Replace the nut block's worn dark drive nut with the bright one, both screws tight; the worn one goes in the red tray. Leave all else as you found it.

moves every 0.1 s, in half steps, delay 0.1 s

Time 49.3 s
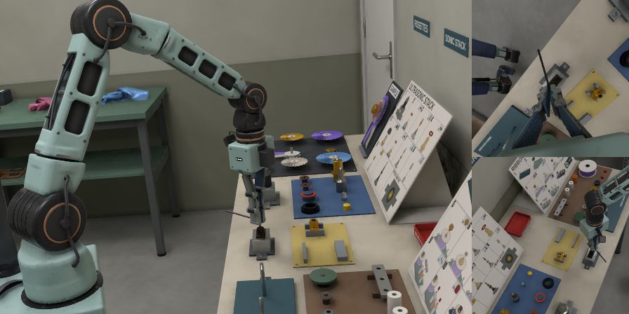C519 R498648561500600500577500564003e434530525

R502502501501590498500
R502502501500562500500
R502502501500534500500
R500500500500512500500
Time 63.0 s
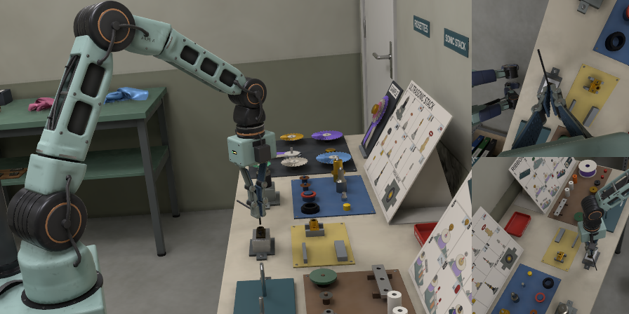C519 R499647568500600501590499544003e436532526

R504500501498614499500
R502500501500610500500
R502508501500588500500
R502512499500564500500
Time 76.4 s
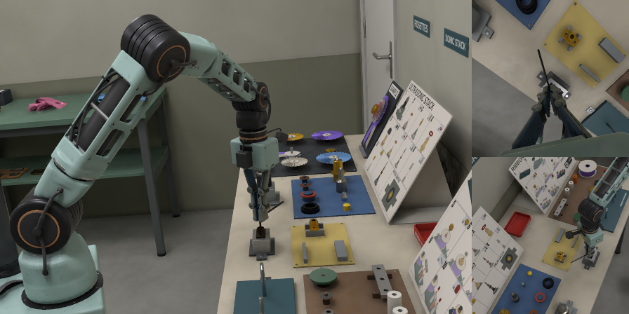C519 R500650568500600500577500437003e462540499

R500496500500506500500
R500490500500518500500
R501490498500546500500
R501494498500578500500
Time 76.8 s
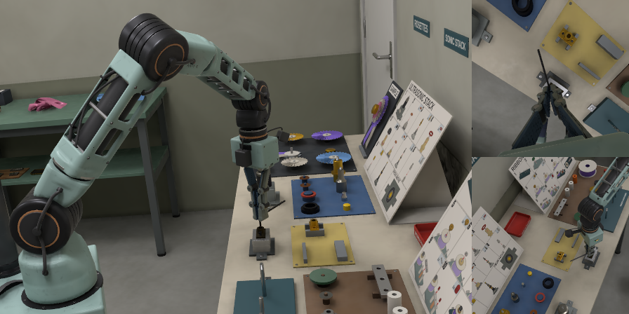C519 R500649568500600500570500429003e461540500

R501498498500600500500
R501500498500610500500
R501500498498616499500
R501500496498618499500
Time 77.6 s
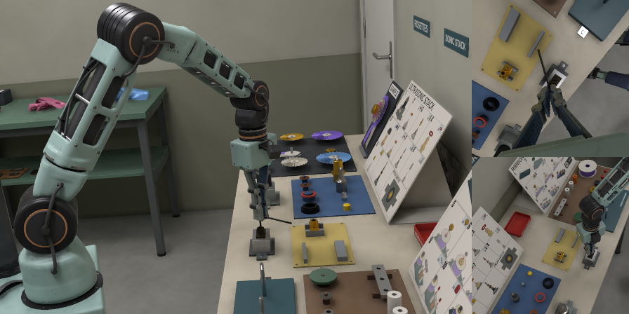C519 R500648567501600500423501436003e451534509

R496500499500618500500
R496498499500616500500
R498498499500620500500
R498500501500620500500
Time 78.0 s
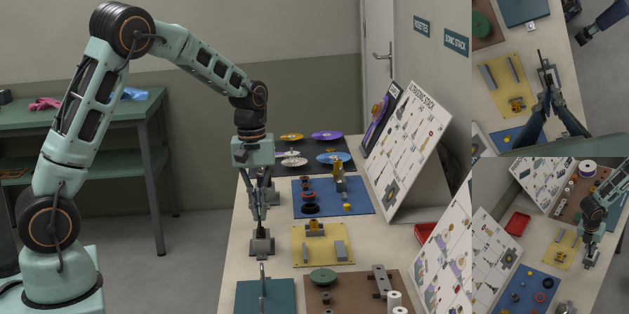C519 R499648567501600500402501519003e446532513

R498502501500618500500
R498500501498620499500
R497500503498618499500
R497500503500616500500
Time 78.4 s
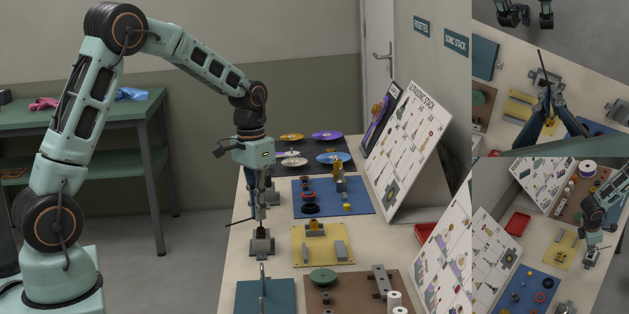C519 R499648567500600499454501589003e443532518

R499500504500618500500
R499500504500620500500
R501500504500618500500
R501500502501618498500
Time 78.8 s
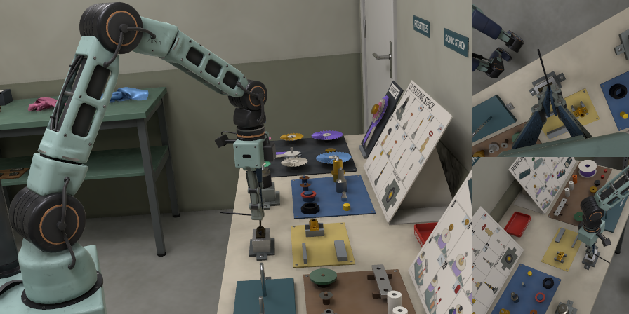C519 R498648568500600500540500592003e440532522

R502500501499618498500
R501500502498618499500
R503500503500618500500
R504500501500618500500
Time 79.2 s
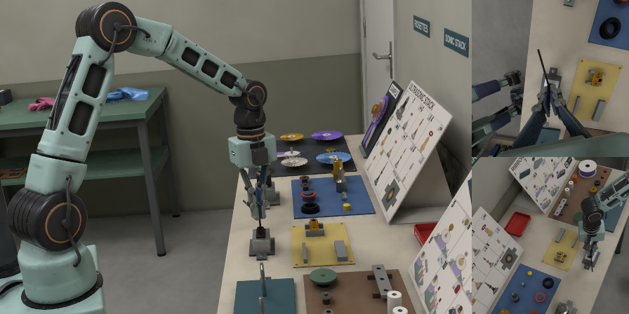C519 R499648569500600500599500515003e436532528

R502500499500618500500
R502500501500612500500
R502502499498590499500
R502502499498564499500
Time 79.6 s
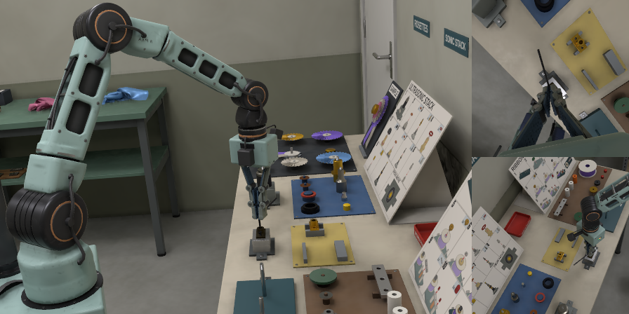C519 R500648569500600501583500445003e434533532

R502502501500534500500
hold
hold
R501502498500500500500
hold
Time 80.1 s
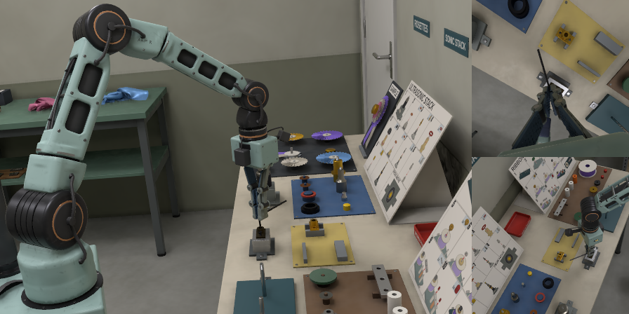C519 R500648569500600500570500428003e433534534

R500506500
R500506500500496500500
R498506499500474500500
R498504501500446500500
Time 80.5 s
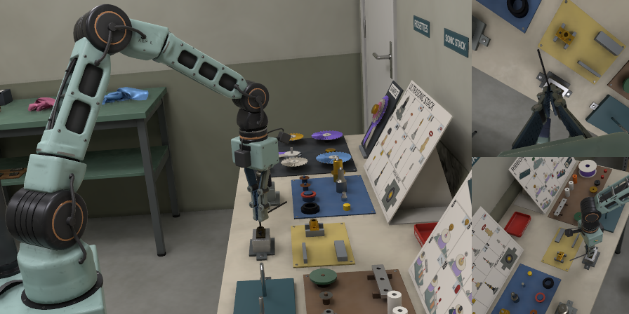C519 R500649569500600500570500429003e433534534

R496502501500416500500
R496502501500396500500
R496502499501388502500
R496502499501386502500
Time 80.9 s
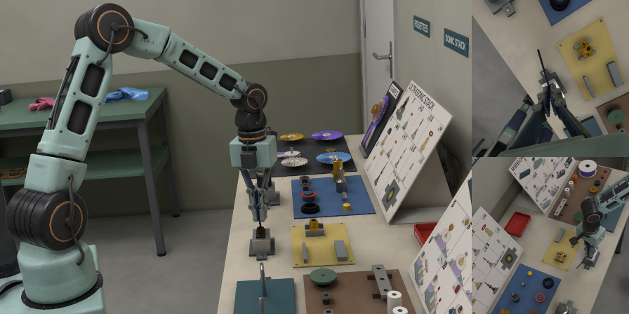C519 R499649569501600500598499478003e435533531

R497502497499386502500
R497502497500388500500
R497502495499386502500
R499502496499386502500
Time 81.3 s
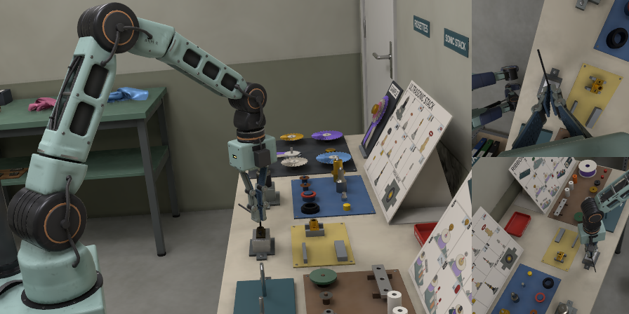C519 R499649569501600500581499559003e438532526

R499502496499388502500
R499502496500386500500
R501502496500388500500
R503502497499386502500
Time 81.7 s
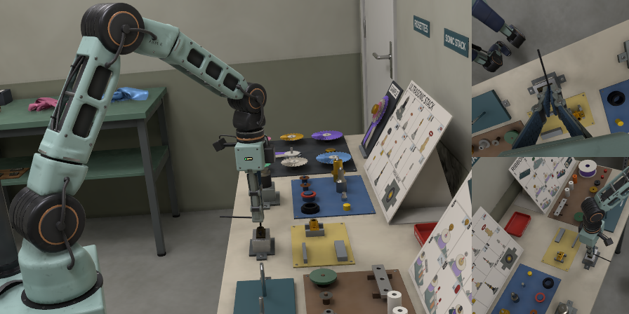C519 R498649568501600500508500600003e441532521

R503502497499386502500
R503502497500388500500
R505502497500388500500
R504502499500386500500
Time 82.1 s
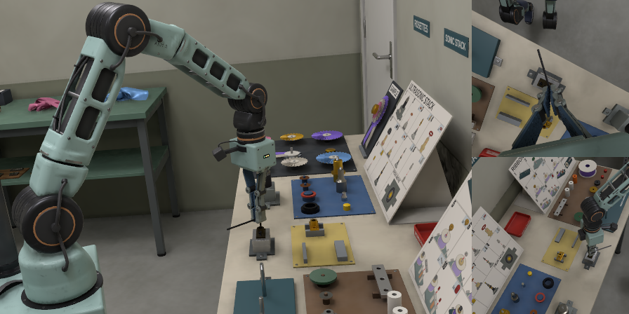C519 R499650567501600500431500572003e444532517

R504502499500386500500
R504502501500386500500
R504502501500388500500
R504502501502386501500
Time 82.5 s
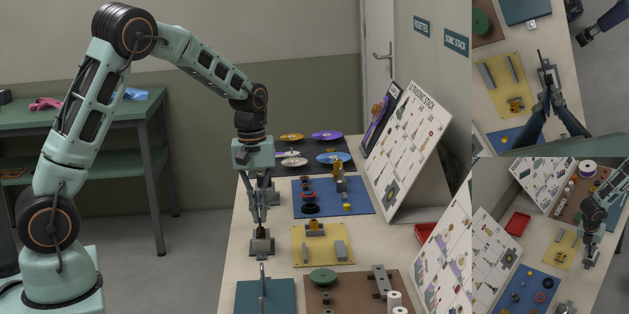C519 R499650567501600500400501495003e448533513

R503502503502386501500
R503502503500388500500
R501502504500386500500
R501502504500386500500
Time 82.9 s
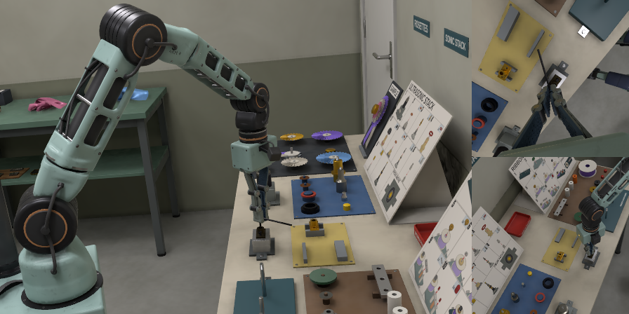C519 R500650567501600500447500415003e454535507

R501502504502388501500
R499502504502388501500
R499502504502386501500
R497500503500392500500
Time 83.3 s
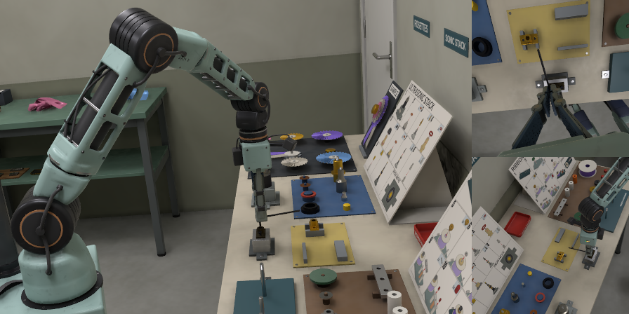C519 R500650568501600500530500404003e459538502

R498500501499412502500
R498500501499436502500
R498500499501466502500
hold
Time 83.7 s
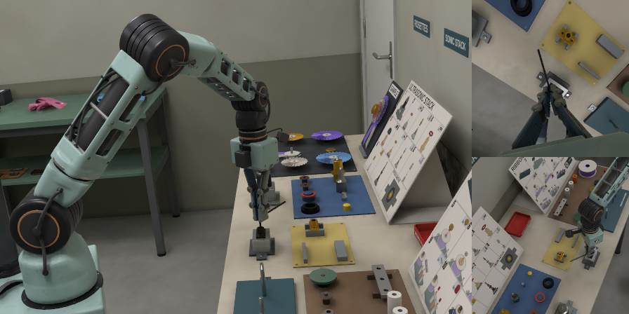C519 R500650568500600500576500435003e462540499

R500502500500500500500
hold
hold
R500496500500506500500
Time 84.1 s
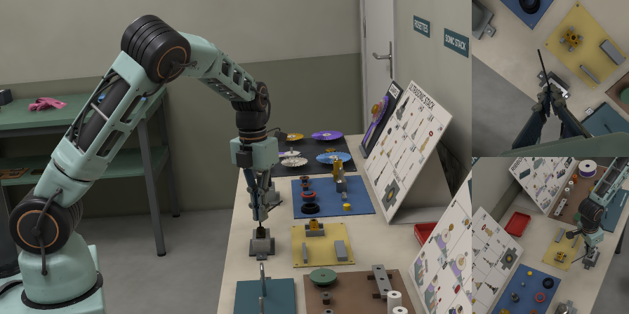C519 R500650568500600500579500439003e462540499

R500490500500518500500
R500490500500546500500
R501494498500576500500
R502498499500600500500
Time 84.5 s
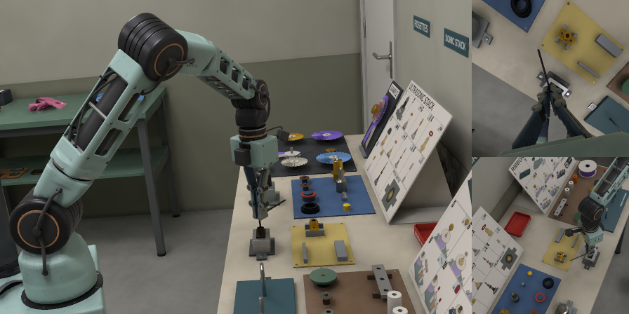C519 R500648568500600500567500426003e460539500

R501500498500612500500
R501500496498616499500
R501500496498618499500
R501498498500618500500
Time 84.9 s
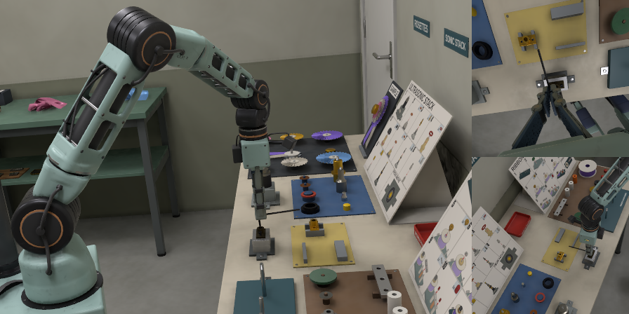C519 R500648568500600500492500400003e455536505

R499500498500616500500
R497500497498616499500
R499500498498620499500
R499498498501620498500
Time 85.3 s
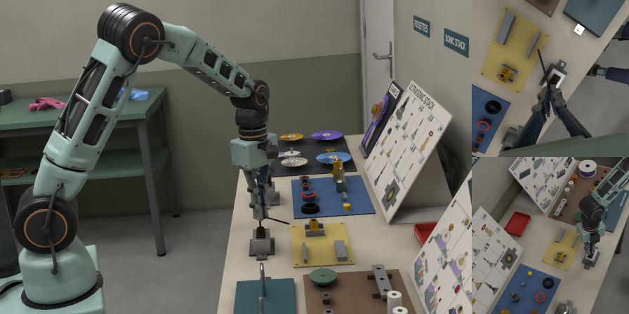C519 R500648567500600500412500452003e449533511

R496500499500618500500
R496500499500620500500
R498500501498616499500
R498500501498618499500
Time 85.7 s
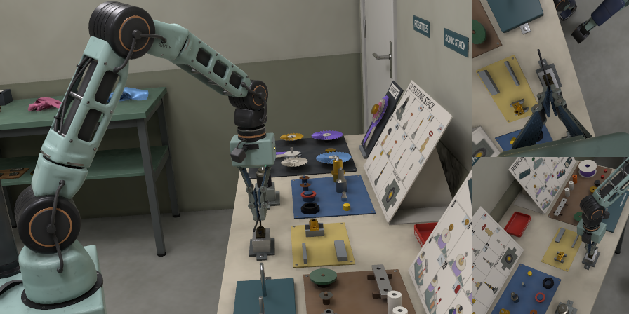C519 R499648567501600500408501538003e445532515

R498500501500618500500
R498500501500618500500
R497500503500620500500
R499500504500618500500
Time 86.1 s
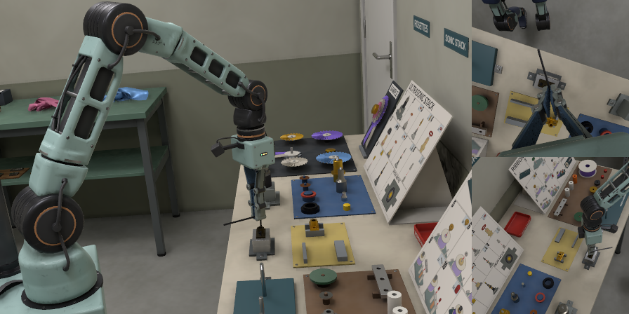C519 R499648567500600500462500592003e442532519

R501500504501618498500
R501500504498620499500
R499500502498616499500
R501500502500616500500
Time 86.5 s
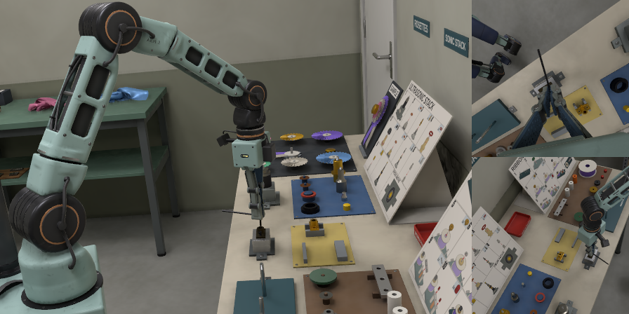C519 R499648568500600500557500582003e438532524

R501500502501620498500
R504500501500620500500
R502500501500618500500
R504500501500616500500
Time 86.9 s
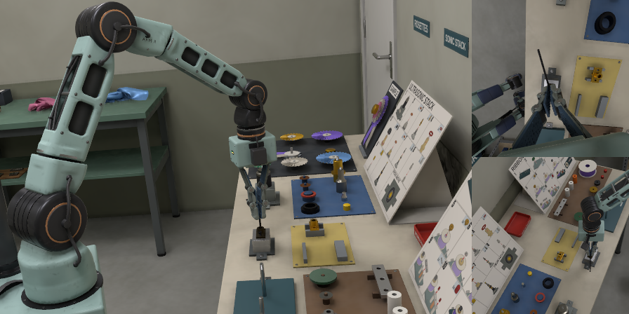C519 R499648569500600500598500517003e436532528

R502500501498612499500
R502502499498590499500
R502504499500564500500
R500502500500534500500
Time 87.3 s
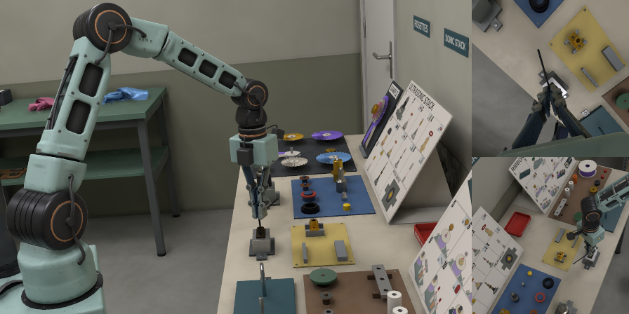C519 R500648569500600500581500441003e433533532

R500500500
hold
R500500500500500500500
hold
hold
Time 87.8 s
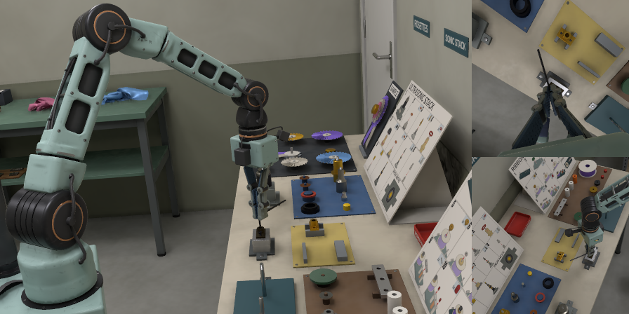C519 R500648569500600500571500429003e433534533

R500502500
hold
R501506498
R501506498500496500500
R500506500500474500500
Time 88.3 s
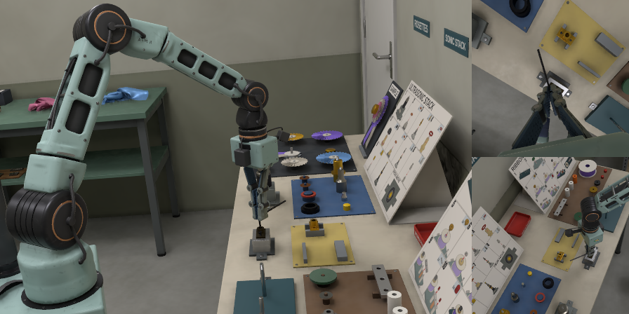C519 R500649569500600500571500430003e433534533

R498504501500446500500
R496502501500416500500
R496502501501398502500
R496502499501390502500
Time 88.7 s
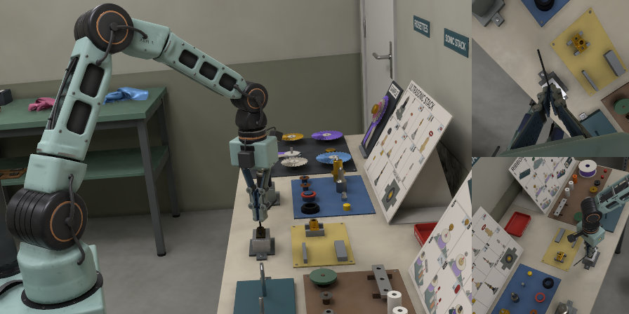C519 R500649569501600500592499461003e434533531

R496502499499388502500
R497502497500386500500
R497502497499388502500
R497502495501386502500
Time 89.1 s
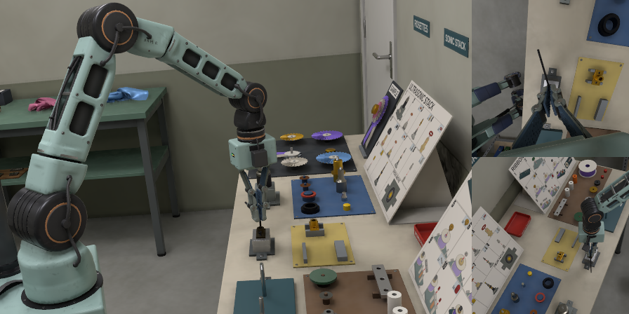C519 R499649569501600500591499542003e437532527

R499502496499388502500
R499502496500388500500
R501502496500386500500
R501502496499388502500
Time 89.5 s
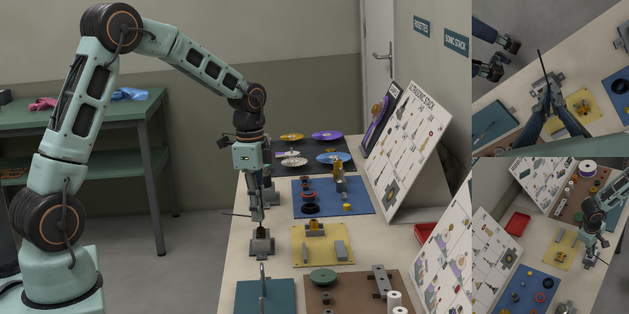C519 R498649568501600500527500596003e440532522

R503502497499386502500
R503502497500388500500
R503502497500388500500
R505502497500386500500
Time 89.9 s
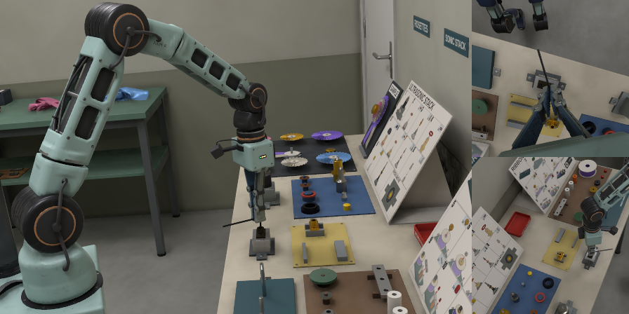C519 R499649567500600500446500584003e443532518

R504502499500388500500
R504502499500388500500
R504502501500386500500
R504502501500388500500
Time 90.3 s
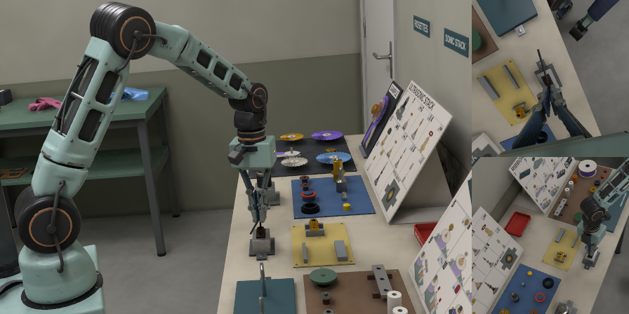C519 R499649567501600500401501514003e447533514

R504502501500388500500
R503502503502386501500
R503502503502386501500
R501502504500386500500
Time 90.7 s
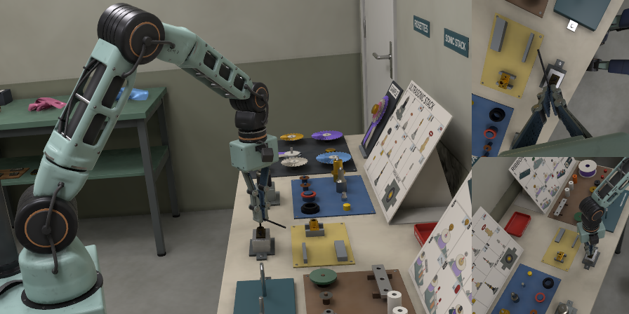C519 R500649567500600500424500435003e451534509

R501502504500386500500
R501502504502386501500
R499502504502388501500
R499502504500388500500e532518470
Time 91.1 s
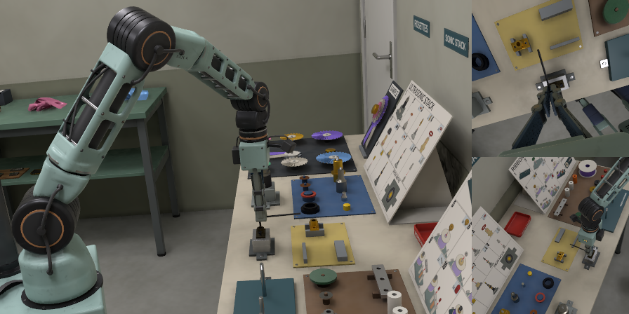C519 R500649568500600500509500400003e457537503

R497500503500392500500
R498500501501410502500
R498500501501434502500
R500500500499466502500
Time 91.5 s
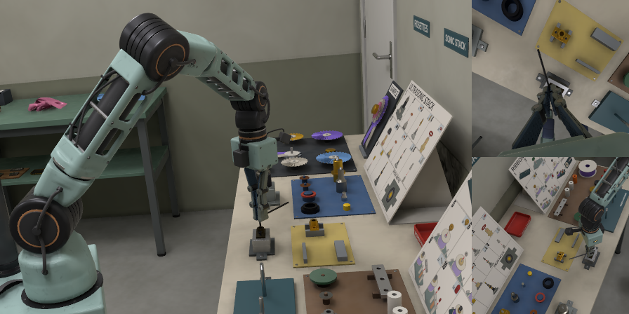C519 R500650568500600500569500428003e462540499

R500500500500490500500
hold
hold
R500496500500506500500
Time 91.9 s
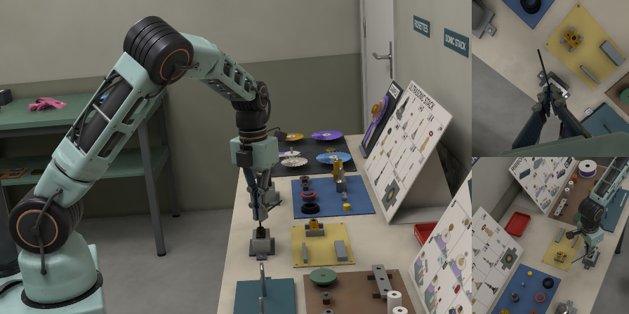C519 R500650568500600500580500440003e463541498

R500490500500518500500
R500490500500548500500
R501494498500578500500
R501500498500600500500
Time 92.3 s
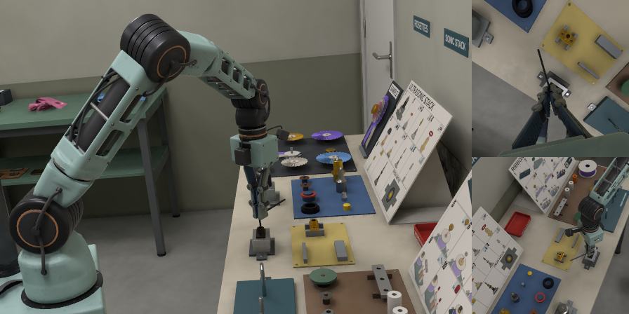C519 R500648568500600500568500426003e461539499

R503500497500612500500
R501500496500616500500
R501498498498616499500
R499498498498618499500
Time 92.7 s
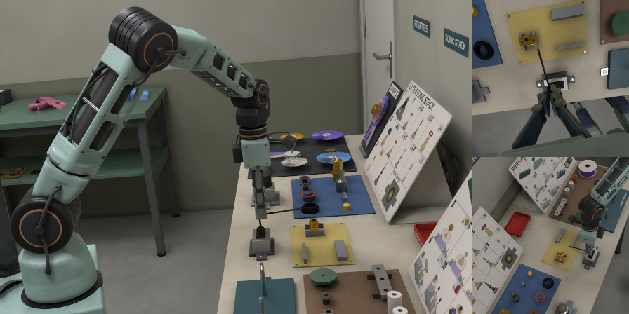C519 R500648568500600501493501400003e456536503

R499500498500616500500
R499500498500616500500
R499500498500620500500
R496500499500618500500
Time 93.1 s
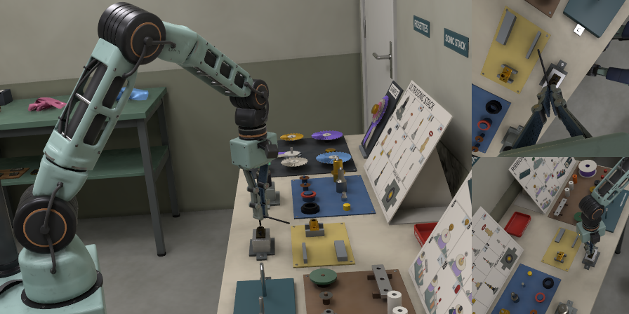C519 R500648567500600500418501442003e451533509

R496500499500616500500
R498500499498616499500
R498500499498618499500
R496500501500620500500
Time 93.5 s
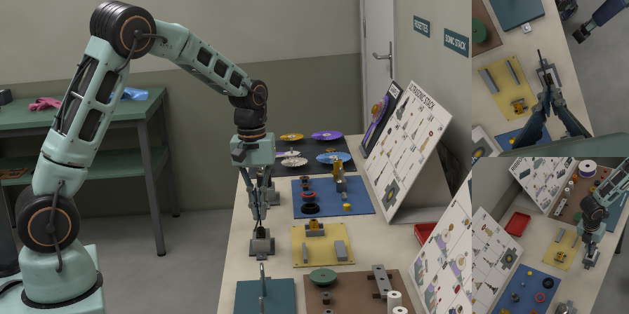C519 R499648567501600500407501538003e445532515

R496500501500618500500
R497500503500620500500
R499500504500618500500
R499500504500618500500
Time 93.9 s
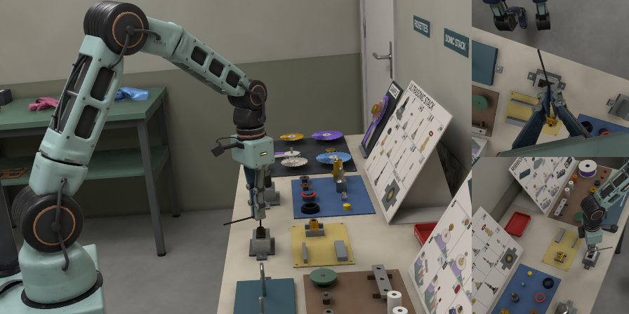C519 R499648567500600500461500592003e443531518

R499500504500618500500
R501500502498616499500
R501500502498618499500
R501500502500620500500
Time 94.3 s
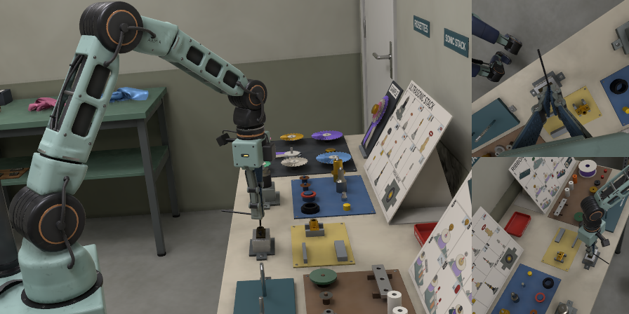C519 R499648568500600500556500583003e439532524

R501500502501618498500
R503500503501618498500
R504500501498618499500
R504500501500618500500
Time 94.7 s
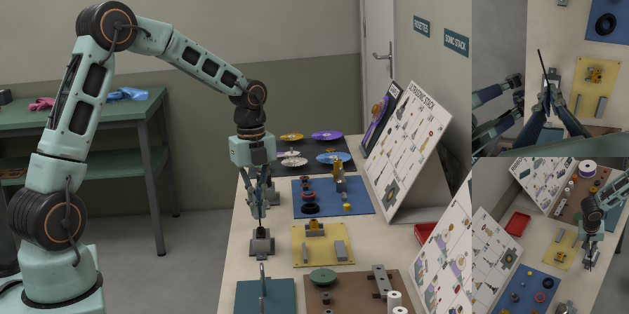C519 R499648569500600501598499519003e436532527

R502500501500614500500
R501502498500592500500
R502504499500566500500
R501502498500534500500
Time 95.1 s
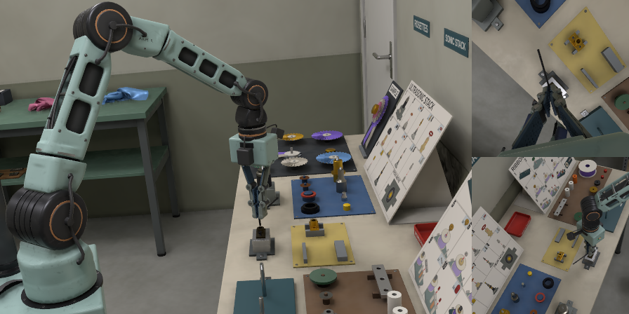C519 R500647569500600501582500442003e434533531

R500500500
hold
R500500500500500500500
hold
hold
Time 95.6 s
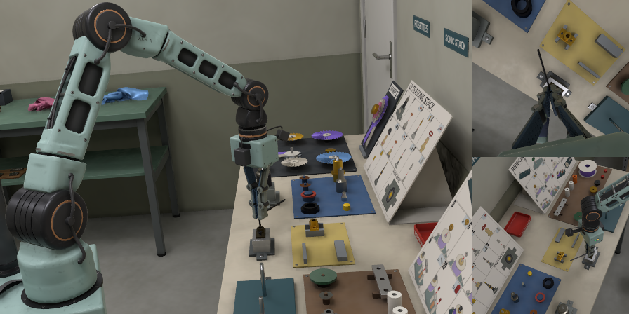C519 R500648569500600501572500430003e433533532

R500502500
R500504500
R500506500
R500506500500496500500
R500506500500474500500
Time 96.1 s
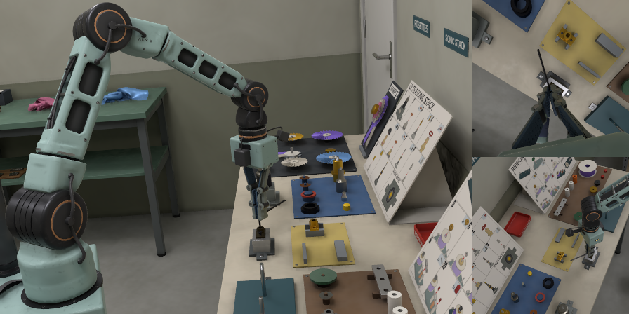C519 R500648569500600501572500430003e433533532

R500508500500446500500
R498508499500418500500
R498508499500394500500
R496508499500388500500
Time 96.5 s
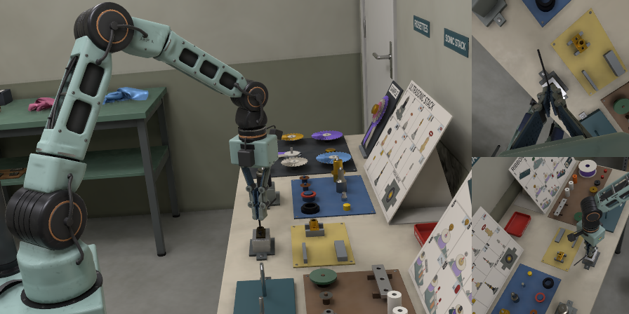C519 R499648569500600501592500462003e435533530

R496508499500386500500
R498508499500386500500
R499508498499386502500
R499508498499384502500
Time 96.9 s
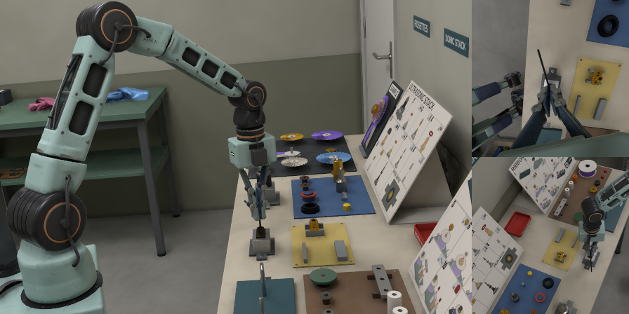C519 R499648568501600500585499552003e438532525

R499508498501384502500
R499508496501384502500
R501508496500386500500
R501508496500384500500
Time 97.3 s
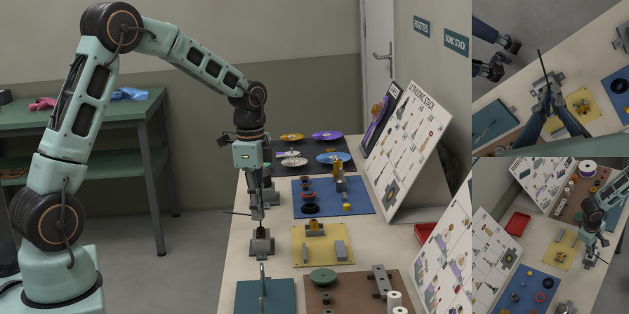C519 R499648568500600500527500596003e441532522

R501508496499386502500
R502508499499386502500
R502508499500386500500
R502508499500386500500
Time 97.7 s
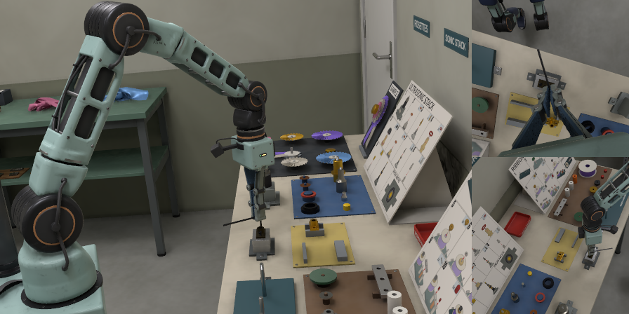C519 R499648567501600500445500583003e444532517

R502508499500384500500
R502508499499386502500
R504508501499386502500
R504508501500386500500
